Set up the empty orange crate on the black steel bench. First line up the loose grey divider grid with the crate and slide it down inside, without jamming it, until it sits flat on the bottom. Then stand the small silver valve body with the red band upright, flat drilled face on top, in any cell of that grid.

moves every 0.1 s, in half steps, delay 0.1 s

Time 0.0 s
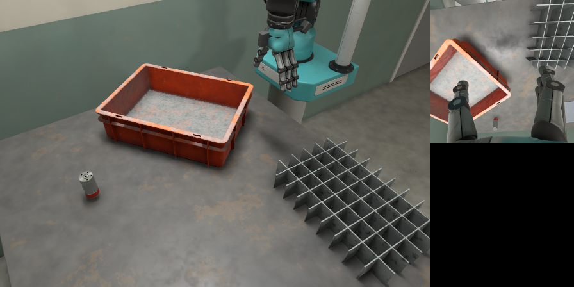C543 R538600427500600500554500416106t500436622i519562623m500562623r481562623

hold
R491504496500502500500
R478512489500506500500
R462520484500516500500
R451526480500528500500
R446528477500538500500
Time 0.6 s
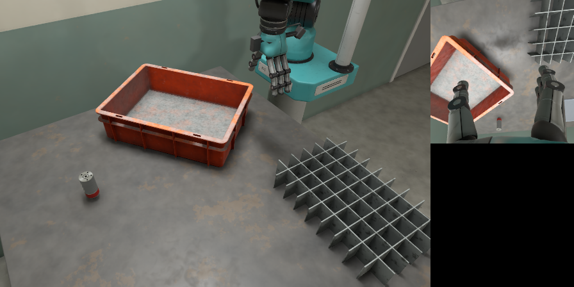C543 R533603425500600500547500412106t500436622i519562623m500562623r481562623

R444530474500540500500
R446532475500540500500
R448534477500538500500
R450534477500538500500
R449536479500540500500
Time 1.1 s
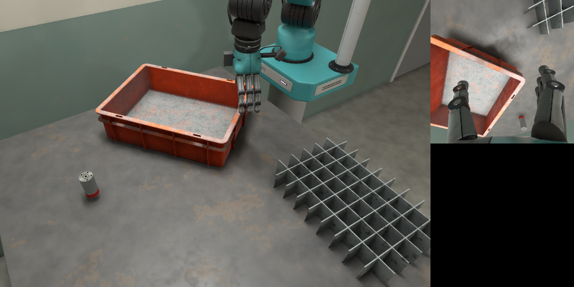C543 R519611419500600500514500401106t500436622i519562623m500562623r481562623

R451540480500540500500
R453542480500538500500
R457546481500538502500
R463552482500538502500
R472558488500530500500
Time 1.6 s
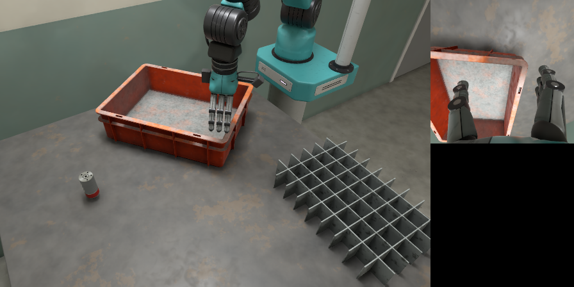C543 R506622414500600500479500402106t500436622i519562623m500562623r481562623

R481566492500518500500
R491560496500508500500
R496550497
R500532500
hold
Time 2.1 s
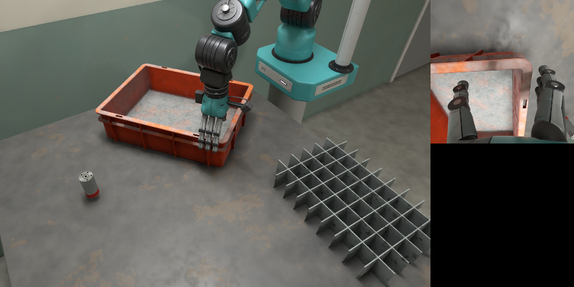C543 R503636412500600500467500406106t500436622i519562623m500562623r481562623

hold
hold
R502500509
R507500518
R510498522500498500500
R512498523500494500500
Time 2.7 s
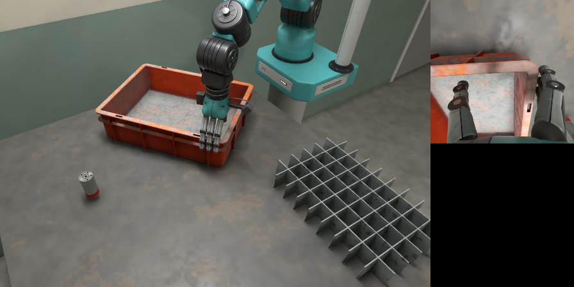C543 R504637414500600500467500406106t500436622i519562623m500562623r481562623

R515500526500492500500
R518500530500490500500
R520500533500490500500i500498501m500498501r500498501
R519500535502490500500
R517502534502490500500i500497501
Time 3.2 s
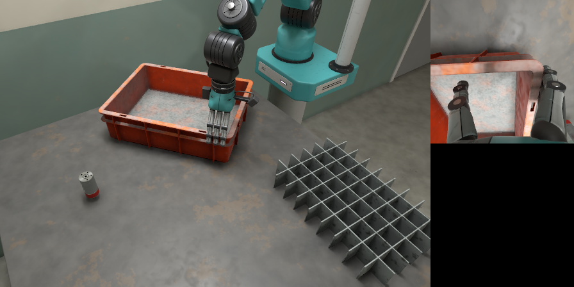C543 R507637420500600499474499404106t500436622i519564622m500564622r481564622

R516502532500488498500m500497501r500497501
R514502529500490498500m500496502
R513500527500492500500i500496502r500496502
hold
Rm500496502
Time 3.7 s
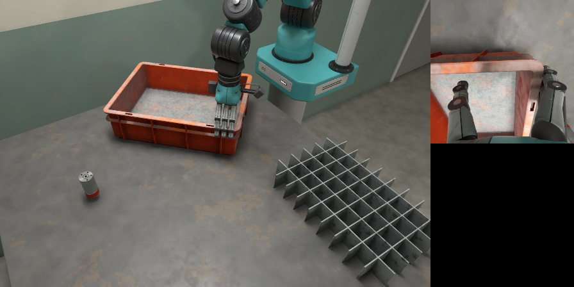C543 R511637427500600499482499402106t500436622i519564622m500564623r481563623

hold
Rm500497501
R500502502
Rm500498500r500499500
hold
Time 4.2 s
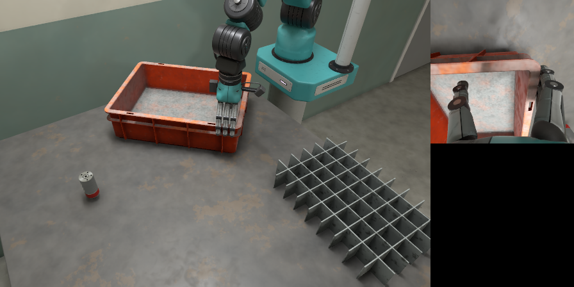C543 R511637428500600499483499401106t500436622i519561624m500561624r481561624

hold
R499486496i500499500m500501500r500501500
R500470490i500500499m500502499r500502499
R508448481500498500500i500501499
R522436474500494498500i500502499
R547448461495484497500i500502500m500501500
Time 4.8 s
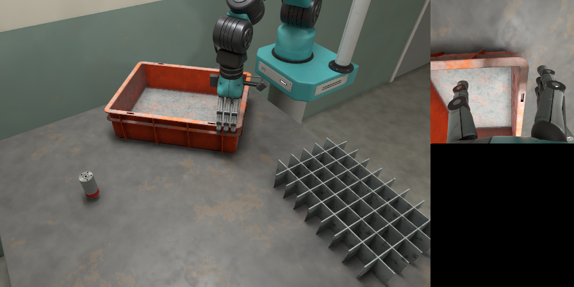C543 R513629426500600500484500401106t500436622i519561623m500562623r481562623

R570474447491474496500t500501500i500500499m500499500r500499500
R582492439489468496500t500504502i500497501m500497501r500498501
R584498438489466494500t500501500i500499500m500499500r500499500
R584500438487464495500
R582502437486466497500
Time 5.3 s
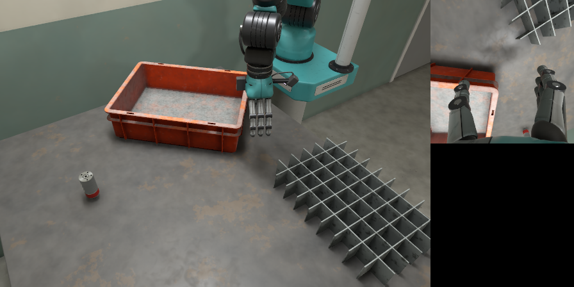C543 R531624411505600492509492401106t500438623i519560623m500560623r481561623

R582506437486466497500
R582510437484466497500
R582518439484466497500
R577528442486466499500
R567546451488472500500
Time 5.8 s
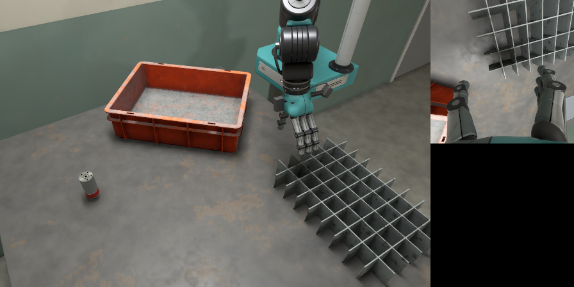C543 R553627395511598482538479410106t500437622i519561623m500561623r481561623

R553556462490480500500
R532554474494490499500
R517542485
R507522495
hold
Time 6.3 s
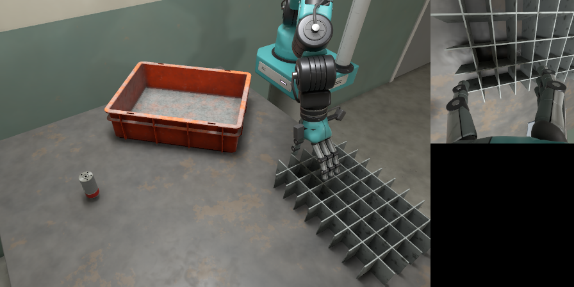C543 R563639387513597478549474417106t500437622i519561623m500561623r481561623

R500500502
hold
hold
hold
R500514500
R500530500
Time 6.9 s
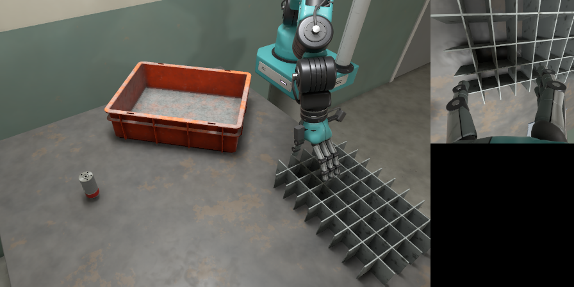C543 R563639387513597478549474417106t500437622i519561623m500561623r481561623

R500538500500498500500
R500538500
R500536500
R500536502t500501500i500499500m500498500r500498500
R500532500t500505500i500495500m500495500r500495500
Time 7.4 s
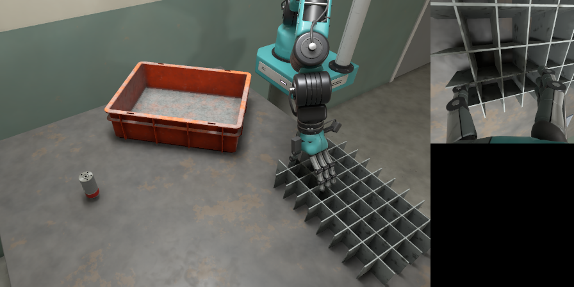C543 R563649387514597478550474417106t500437622i519561623m500561623r481561623

R500530500r500495500
R500518500t500504500i500496500m500496500r500495500
Rt500503500i500499500m500499500r500499500
R500500500t500505502i500498501m500497501r500497501
Rt500499500i500499500m500499500r500499500
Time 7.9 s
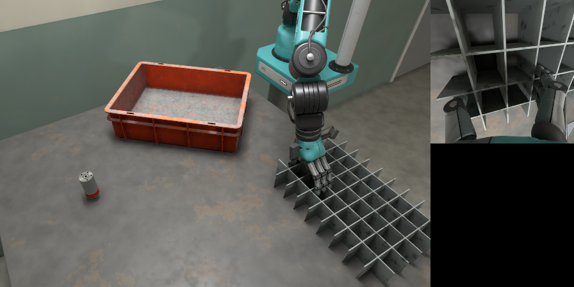C543 R563653387514597478550474417097t500443622i519555624m500555623r481555623

Rt500502500i500496500m500496500r500496500
Rt500505498i500493499m500493499r500493499
Rt500509499i500491499m500491499r500491499
Rt500510499i500491499m500496499r500496499
Rt500505500i500501500
R500500500t500507502i500497501m500496501r500496501
Rt500517502i500491501m500490501r500489501
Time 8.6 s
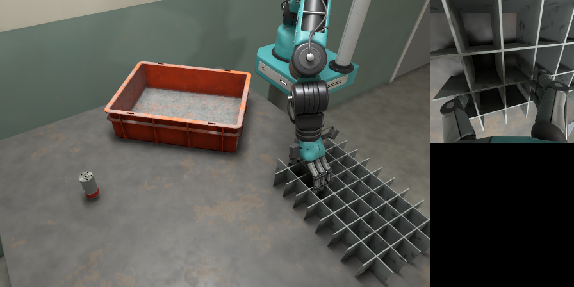C543 R563654387513597478550474417084t500449621i519547623m500548623r481547623

Rt500525501i500485501m500485501r500485501
Ri500487501m500487501
Rt500528499i500484500m500484500r500484500
Ri500485500
hold
R500498500
R500486500
R500468500
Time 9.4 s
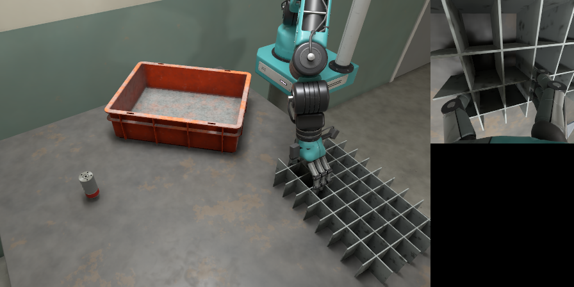C543 R563653387513597479550475417081t500449622i519545623m500545623r481545623

R496442497498502500500
R490422498498504500500
R476420497498514498500t500526499i500487500m500487500r500487500
R462430498498528498500
R449454498500536500500
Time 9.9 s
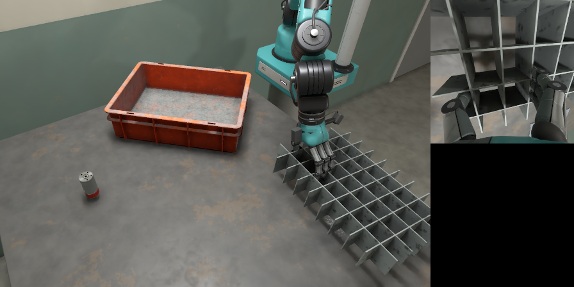C543 R561639387512597478546475415081t500449622i519545623m500545623r481544623

R444470497500538500500t500525500i500488500r500488500
R440488496500540498500m500488500
R437492497498540498500t500524500
R437498497498540500500r500489500
R439498498498538500500
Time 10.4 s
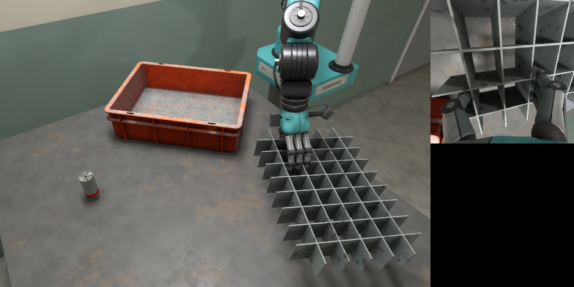C543 R546632386504597475514475404081t500449622i519545624m500545623r481544623

R439500498498538500500
R439500498498540500500
R438498495498540500500t500523500i500489500m500489500
R438498495498540500500
R438500495498538500500
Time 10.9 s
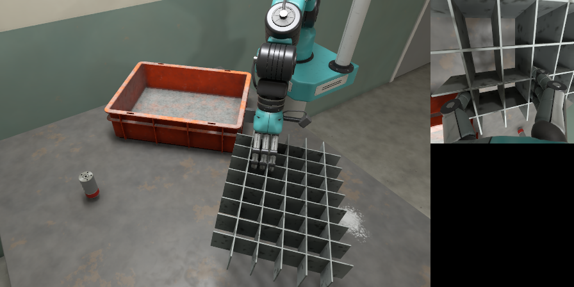C543 R530632386495597475480475405081t500449622i519545624m500545623r481544623

R437500497500538500500
R440500496500538502500
R438502495498540502500
R438502495498540500500
R437504497498540500500
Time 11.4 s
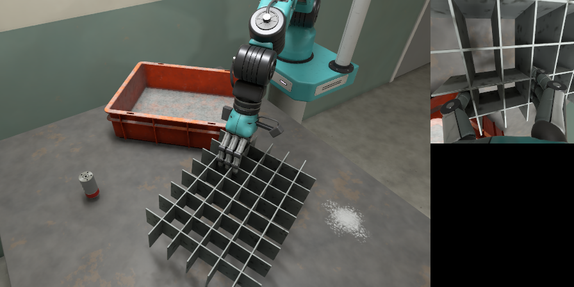C543 R514632385487597479449475418081t500449622i519545623m500545623r481544623

R440506496498538502500
R438510495498538502500
R434516495500538502500
R431522496500536500500
R431538496498524502500
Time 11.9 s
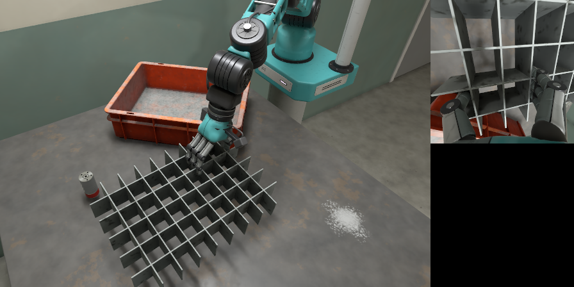C543 R497635384481597485423475441081t500449622i519545623m500545623r481544623

R437552497498510502500
R458552497
R480540498
R496520497
hold
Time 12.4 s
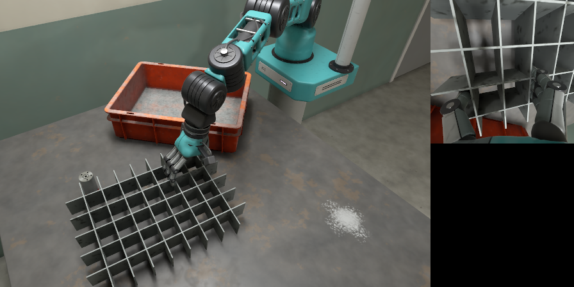C543 R484646384479597487417476449081t500449622i519545623m500545623r481544623

hold
hold
R498498500
R498500500498500502500t500526500i500488500m500488500
R498502500494500499500t500529499i500487499m500487500r500487500
R498506502489500496500
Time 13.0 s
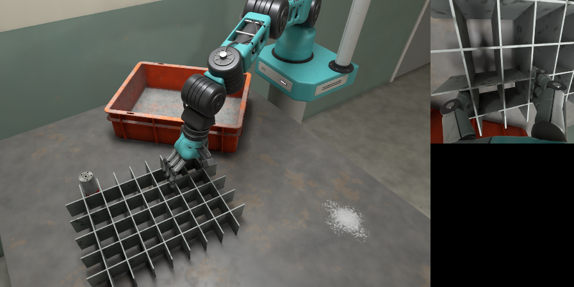C543 R484647384479597487417475449081t500449622i519545623m500545623r481544623

R493510503485498493500t500530499i500487500m500486500
R496510501486498491500
R496510501489500494500
R498508502493500496500
hold
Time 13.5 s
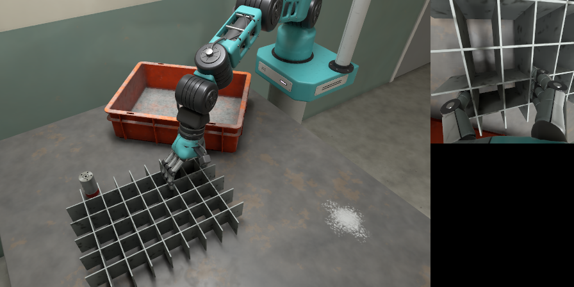C543 R483650384485596478416475451081t500449622i519545623m500545623r481544623

hold
hold
hold
R494502509498500500500
R486504518
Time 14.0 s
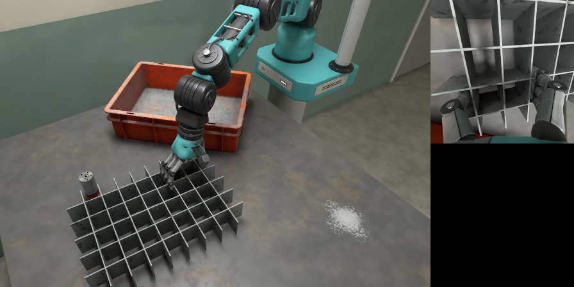C543 R483650384486596476416476451081t500449622i519545623m500545623r481544623

R480502527
R483500531
R481498533
R486498528
R498498512498504502500
